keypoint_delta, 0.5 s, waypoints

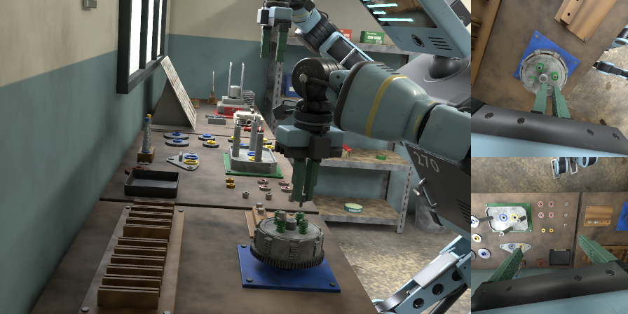R 101 72 1440, 0 100 0, 27 0 -96, 110. L 145 286 937, -1 100 1, 93 1 38, 12. Base. Camera 434, 2 24 97, 100 -8 0

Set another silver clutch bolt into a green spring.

R500501501 L506510478487500500513500500 B500500500
